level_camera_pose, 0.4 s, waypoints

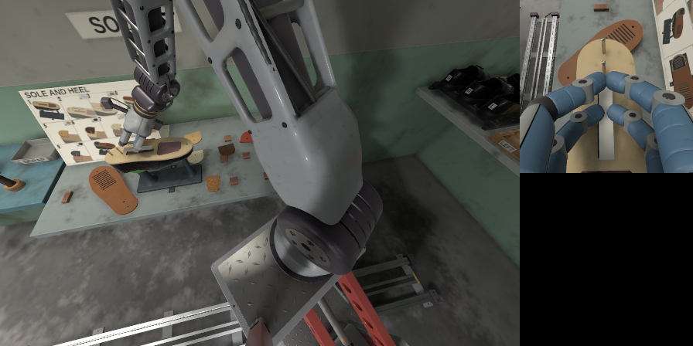R -423 415 394, -68 72 -13, -20 -1 98, 0, tips 18 -6 146, 18 7 147, -18 8 147, -18 -10 147. Base. Camera 644, 0 83 56, 100 0 0
R394604349432572487480499598000t500500500i500500500m500500500r500500500 B500500500

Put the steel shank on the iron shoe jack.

R394607348431571486480500598020t500483501i500517501m500513500r500488500
